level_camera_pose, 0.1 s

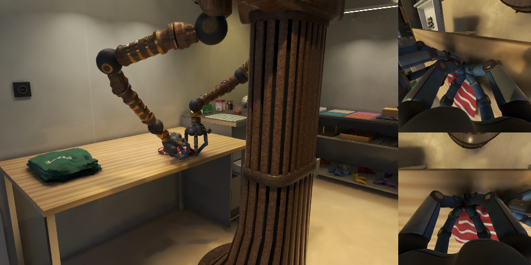R -20 492 1646, -1 100 0, -100 -1 -2, 8, tips 0 -15 173, 13 -2 173, 0 12 172, -12 -3 171. L -87 491 1581, 49 70 52, 17 51 -84, 2, tips 0 13 174, 11 1 172, -3 -9 172, -11 2 173. Base. Camera 1319, 0 22 98, 100 0 0
R495623662499600500400499498008t500500500i500500500m500500500r500500500 L478623645549570552517551416002t500500500i500500500m500500500r500500500 B500500500

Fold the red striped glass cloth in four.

R495623661500600500400500498000t500520486i470501478m500471478r527503480 L479623645550569551517551415000t500479484i471499477m504528477r530498476
